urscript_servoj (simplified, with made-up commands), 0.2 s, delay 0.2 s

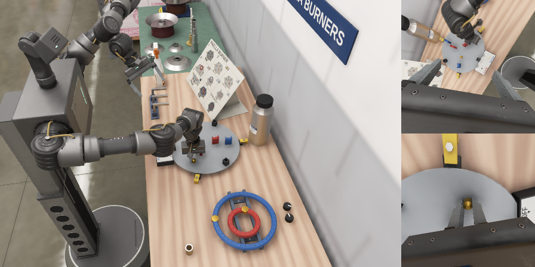R joints 79 -4 -103 53 -74 -2 63, 576 -24 935, 0 0 -100, -100 7 0, 18. L joints 127 23 -80 138 -81 10 -47, 419 89 1328, 45 -22 -87, -88 -25 -40, 110. Torso joints 879. Base. Camera 459 -1024 2138, 11 70 -71, 99 -16 -1
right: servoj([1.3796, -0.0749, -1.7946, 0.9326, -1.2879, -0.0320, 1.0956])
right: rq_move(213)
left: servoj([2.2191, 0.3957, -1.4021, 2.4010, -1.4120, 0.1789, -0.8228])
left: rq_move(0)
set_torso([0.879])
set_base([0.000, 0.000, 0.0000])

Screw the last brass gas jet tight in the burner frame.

right: servoj([1.3533, -0.0762, -1.7348, 0.8998, -1.3203, -0.0811, 1.9651])
right: rq_move(255)
left: servoj([2.2172, 0.3954, -1.4035, 2.3991, -1.4122, 0.1769, -0.8249])
set_base([0.000, 0.000, 0.0001])
